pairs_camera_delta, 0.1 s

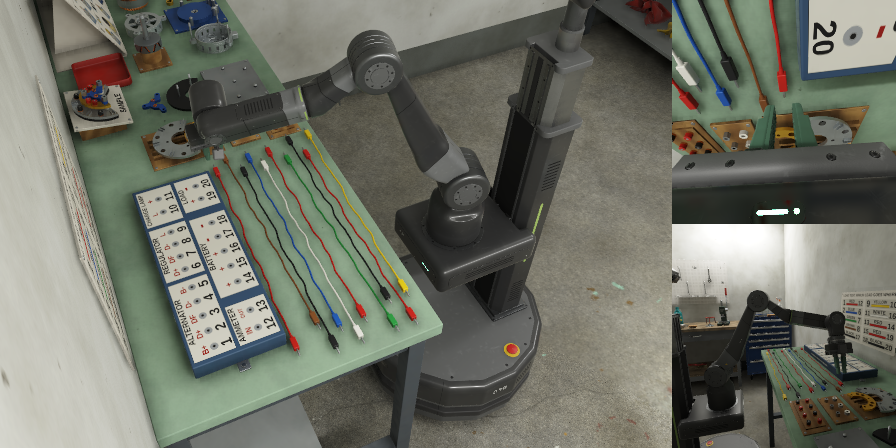R -301 -173 1622, -12 40 91, -92 29 -25, 18. Base. Camera 1146, -1 -67 -74

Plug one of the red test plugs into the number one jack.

position x=+0 y=+3 z=+4 rotation rx=-0.1 ry=+0.0 rz=-0.1 | base forward=+0 left=+0 turn_left=+0.0
